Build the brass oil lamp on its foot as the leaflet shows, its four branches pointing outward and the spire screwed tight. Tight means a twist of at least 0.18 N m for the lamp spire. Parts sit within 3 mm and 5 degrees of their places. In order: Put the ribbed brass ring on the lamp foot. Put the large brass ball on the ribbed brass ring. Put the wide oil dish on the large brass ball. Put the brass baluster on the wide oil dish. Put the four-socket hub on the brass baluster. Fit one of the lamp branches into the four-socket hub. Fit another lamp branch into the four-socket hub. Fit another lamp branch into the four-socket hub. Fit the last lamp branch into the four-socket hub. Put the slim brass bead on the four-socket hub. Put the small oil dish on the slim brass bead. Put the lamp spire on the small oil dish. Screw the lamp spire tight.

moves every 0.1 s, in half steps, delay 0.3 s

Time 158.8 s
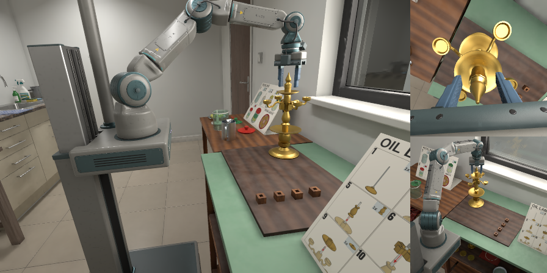C520 R587526474501600500568500427055e499456475

R478468488500498500500
R455474481500492500500
R425474471500472500500
R404472465500454500500
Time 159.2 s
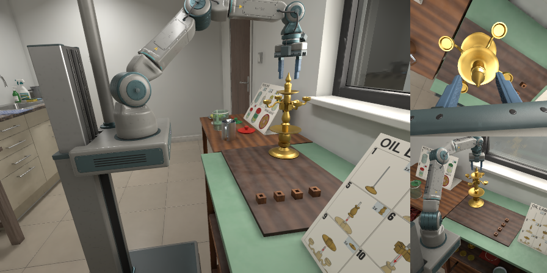C520 R586517473501600500568500427055e498453474

R390474470500446500500
R389478480500448502500
R410486488500464502500
R436494490
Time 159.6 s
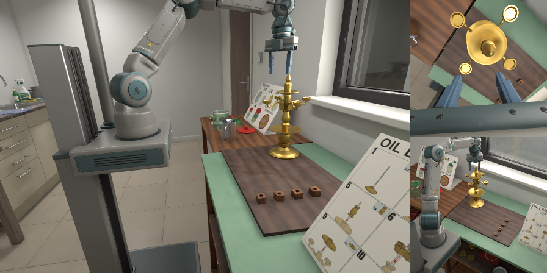C520 R573511468501600501580500440055e485441470

R465498491
hold
hold
hold
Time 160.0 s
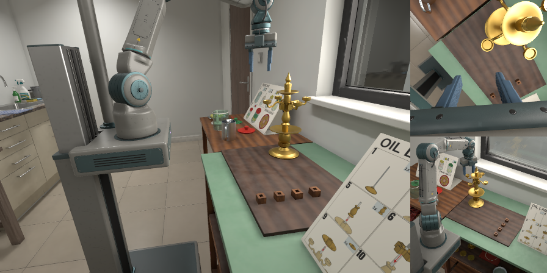C520 R554508465501600501592500462055e468430462

R500500500500498500500
R500500500
R500500500500500500500
hold
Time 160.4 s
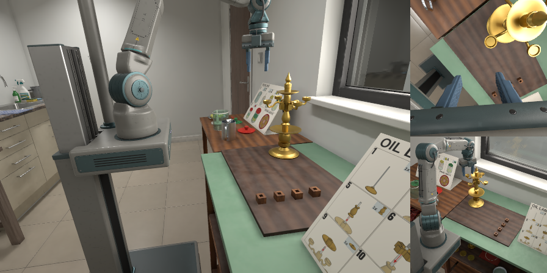C520 R553508465500600501592500461055e467429461

hold
hold
hold
hold
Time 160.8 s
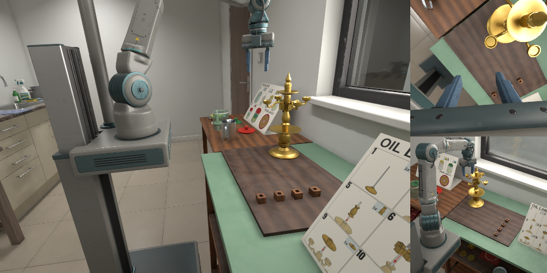C520 R553508465500600501592500462055e467429461

hold
hold
hold
hold
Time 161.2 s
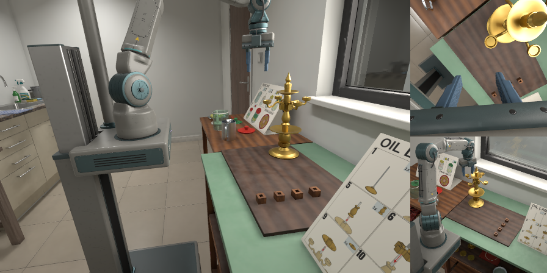C520 R553508465500600501592500462055e467429461

hold
hold
hold
hold
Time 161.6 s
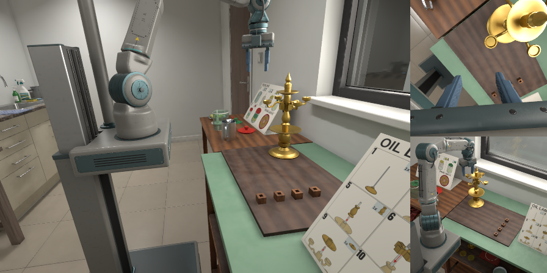C520 R553508465500600501592500462055e467429461

done
